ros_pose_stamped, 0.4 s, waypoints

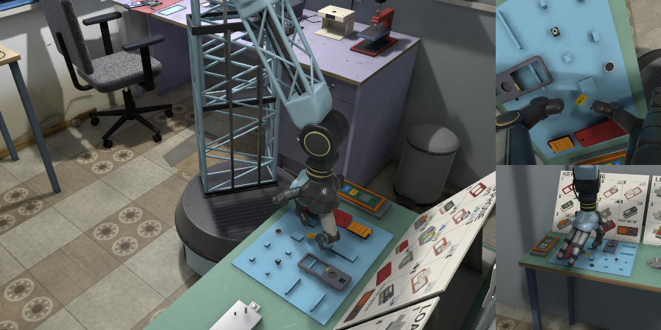R 744 -18 27, 1 -1 -100, -99 -16 -1, 45, tips 0 -35 158, 30 125 157, 0 33 160, -30 125 157. Camera 1421 -356 798, -77 20 -61, 26 97 0
pose: {position: {x: 0.7444, y: -0.0181, z: 0.0267}, orientation: {x: -0.761, y: 0.649, z: -0.007, w: 0.001}}
gripper: {position: 0.0447}
thumb: {thumb_x: 0.0000, thumb_y: -0.0352, thumb_z: 0.1577}
index: {index_x: 0.0303, index_y: 0.1250, index_z: 0.1567}
middle: {middle_x: 0.0000, middle_y: 0.0329, middle_z: 0.1604}
ring: {ring_x: -0.0303, ring_y: 0.1245, ring_z: 0.1569}

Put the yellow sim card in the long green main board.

pose: {position: {x: 0.7447, y: -0.0171, z: 0.0076}, orientation: {x: -0.761, y: 0.649, z: -0.004, w: -0.003}}
gripper: {position: 0.0449}
thumb: {thumb_x: 0.0000, thumb_y: -0.0349, thumb_z: 0.1577}
index: {index_x: 0.0303, index_y: 0.1246, index_z: 0.1570}
middle: {middle_x: 0.0000, middle_y: 0.0324, middle_z: 0.1603}
ring: {ring_x: -0.0303, ring_y: 0.1244, ring_z: 0.1569}
